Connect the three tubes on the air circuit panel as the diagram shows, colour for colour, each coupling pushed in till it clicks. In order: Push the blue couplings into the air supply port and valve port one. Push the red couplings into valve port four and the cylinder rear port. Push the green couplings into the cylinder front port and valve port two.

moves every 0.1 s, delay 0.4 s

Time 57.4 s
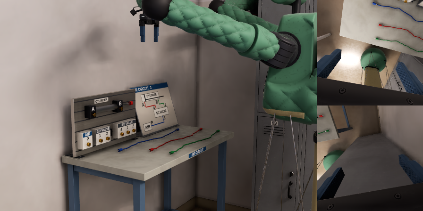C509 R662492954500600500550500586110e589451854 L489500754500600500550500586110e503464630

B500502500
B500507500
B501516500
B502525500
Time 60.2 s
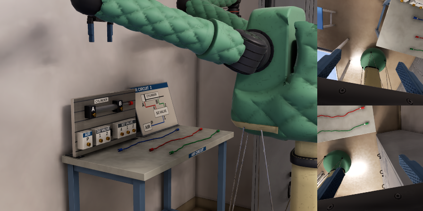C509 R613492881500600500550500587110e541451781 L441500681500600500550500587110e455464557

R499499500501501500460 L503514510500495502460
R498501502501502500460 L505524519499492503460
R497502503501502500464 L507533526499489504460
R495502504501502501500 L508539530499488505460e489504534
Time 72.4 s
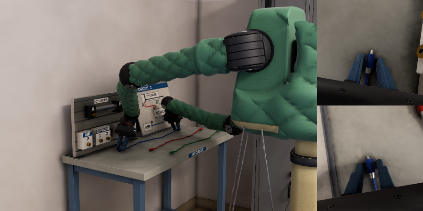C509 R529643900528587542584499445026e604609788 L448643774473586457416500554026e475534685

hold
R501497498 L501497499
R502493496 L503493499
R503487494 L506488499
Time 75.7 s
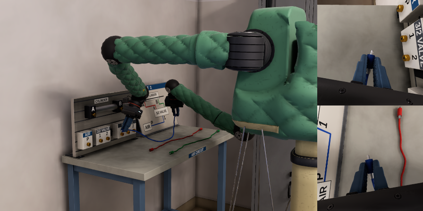C509 R525612869509587548598502478013e618617782 L454612760459587472440498580013e457504664

R477494457499480501500 L493495479501519499500e491489477
R477496457499480501500 L492496480501519500500e491492476
R476498459499481501500 L491498481501519500500
R475501459500481502500 L490500482501519500500
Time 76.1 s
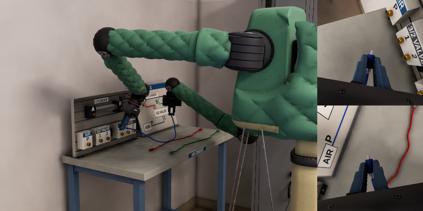C509 R516608851495587549600503505013e621620778 L451608752453587485464497593013e452497652

R474502459500481502500 L489502483501519500500
R474503460499481501500 L489503484501519500500
R472505461499480501500 L488505484502520500500
R471507463500480502500e493500498 L487507486502519500500
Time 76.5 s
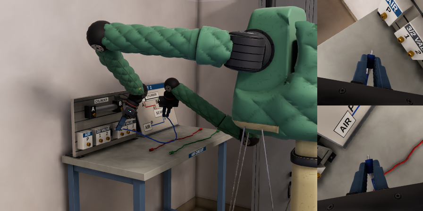C509 R506608834480587545594505533013e622622775 L448608744451587500491496600013e448492640

R469510464500481502500 L485510488501519500500e492517472
R468512467499481501500 L483512490501519500500e491527467
R465516470499481501500 L479516493502519499500
R462519474500481502500 L476520497502519500500
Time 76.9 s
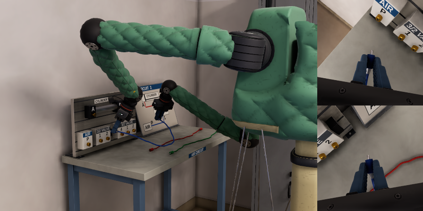C509 R495611819467587537582506557013e621623772 L442610738453587514519494598013e445491628

R460523483500484502500 L474523503502516500500e498522494
R462524492500488501500 L473525508501512500500e498534496
R471520500e483497499 L478521509e500533502
R481514504500498501500e482497499 L485514508
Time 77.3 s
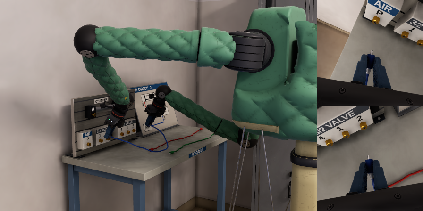C509 R482617808459587528566507575013e618623772 L435616736459587526541492591013e442498618

R492506504 L494505505
L499500501
hold
L501498499500501500500
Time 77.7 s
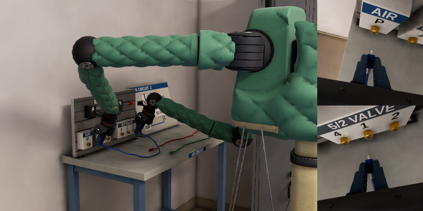C509 R468626805454586522555508583013e611622771 L425626739463587533554492584013e442507615

hold
hold
R500499499
hold
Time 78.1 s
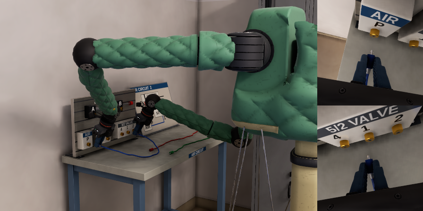C509 R467627806453586522554509583013e609622771 L424627740463587533554492584013e442509616

R501499499 L502499499
R502499500
hold
hold
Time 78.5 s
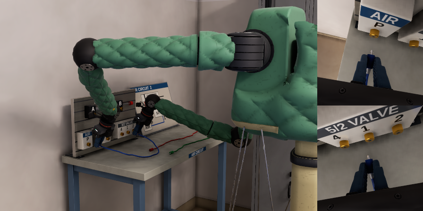C509 R466628806454586522555509583013e609622771 L424627740463587533554492583013e442509616

hold
hold
hold
R498498506 L495499502
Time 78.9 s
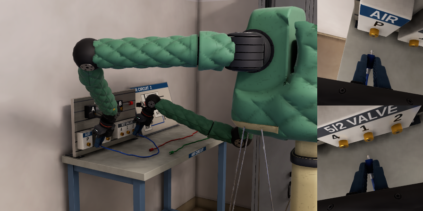C509 R467628806454586522555509583013e610622771 L424627740463587533554492583013e442509616

R495497512 L489499504
R492497513499500499500 L486499506
R491498509 L488499506
R491499505500500500500 L491498506
R492498504 L493498505
R493497504 L493498504
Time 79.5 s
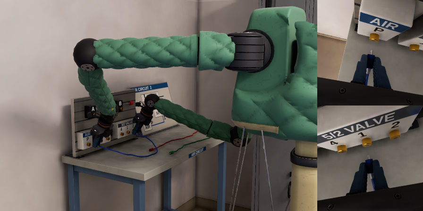C509 R465628810454586521555509583013e607621772 L420628742463587533554492584013e442509617

R493497504 L492498505501500501500
R491498505 L491498506
R491498505 L490498506
R492498505
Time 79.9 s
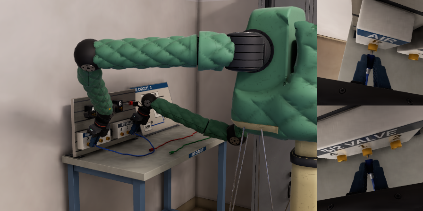C509 R461628812455587521555509583013e604619773 L417628744463587533554492584013e442510620

hold
R498498501 L497498502
R500498500 L499499501
L499498500
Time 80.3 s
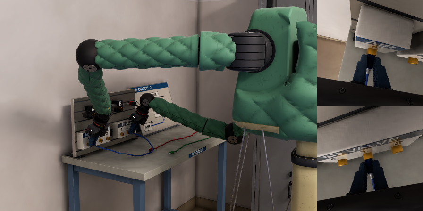C509 R460628813456587520555508583013e601618773 L415628745464587532554492584013e443510621

hold
hold
R501498499500500500500 L501498499500500500500
hold
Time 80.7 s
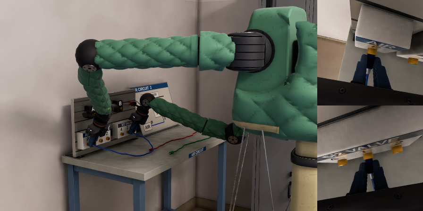C509 R460628813455587521555509583013e602619773 L415628745463587533554492584013e442510620

hold
hold
hold
hold
hold
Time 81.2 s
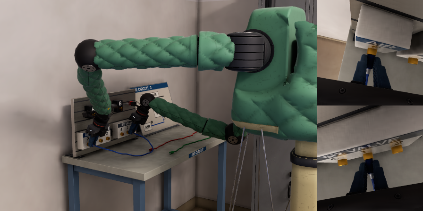C509 R460628813455587521555509583013e602619774 L415628745463587533554492584013e442510620

hold
R502498499500500500513 L502498499500500500513
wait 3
R501496499 L501497498
R504491498501501501500 L503492497501499501500
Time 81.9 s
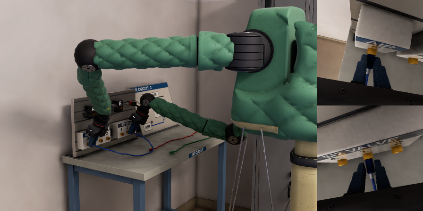C509 R460628813455587521555509583026e602619773 L416628745463587533554492584021e442510620

R509484499501503501500 L506485495501496501500
R518480502500507500500 L512480495500491500500
R524478507500510499500 L517478497499486500500
R529481513500513499500 L521481500499483500500
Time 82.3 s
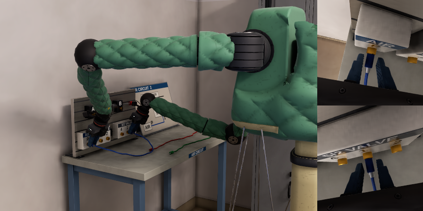C509 R460627813455587521555509583026e603619774 L416627745463587533554492584026e442510620

R531483518500514499500 L522483502499481500500
R531487520501514499500 L521487504499481499500
R532489521501515499500 L522489506499481499500
R532492521500515499500e501500500 L522492506499481500500e507503531
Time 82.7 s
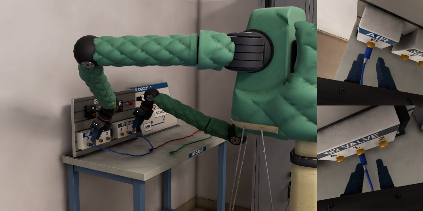C509 R470618816458587527566508575026e607620774 L422619743457587525538492592026e442506620

R531493522500514499500e506499503 L521493507499481500500
R531494523501514499500 L522494508499481500500
R532495525501515499500 L522496509498481500500
R532496525500515499500 L522497509498482500500
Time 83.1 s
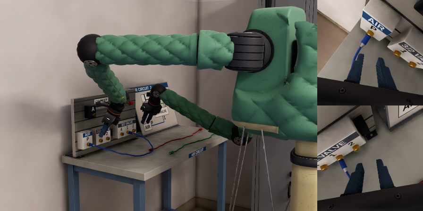C509 R481615823465587535578507562026e611620775 L430615746453587514515492599026e443505626

R532497525500514499500 L522498510499482499500
R532498525501514498500 L522499510500481499500
R532499526501515498500 L523500510499481500500
R532499527501515499500 L523499511499481500500
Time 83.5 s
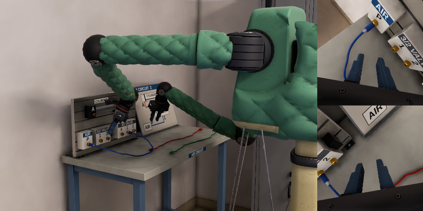C509 R494613834473587541589506544026e616621775 L439613750452588499488495599026e446506637

R533500527500515499500 L524500512499481500500
R533501527500514499500e506497507 L523502512499481500500
R533502528501515499500e506496508 L524503513499481500500
R534503529501515499500 L524503513499481500500
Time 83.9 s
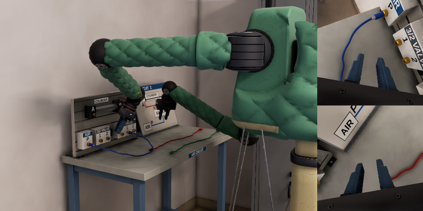C509 R507613845484587546597504525026e620621776 L448613754454588485462496592026e450509648

R533503528501515499500 L524504513499481500500
R533504528500514499500 L524505513499481500500
R534505528500514498500 L524506513500481499500
R535506529501515498500 L525507514500481499500
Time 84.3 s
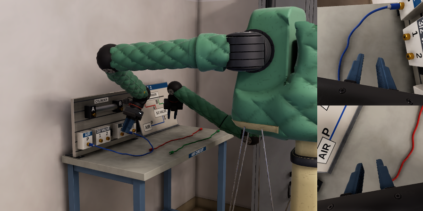C509 R521615857495587548600503504026e625621778 L457615760461588472438497578026e455515660

R534507529501515499500e503494508 L525507515499481500500
R534508529501514499500 L526509515499481500500
R536509531500514499500 L527511515499481500500
R536511530500515499500 L526513515499482500500
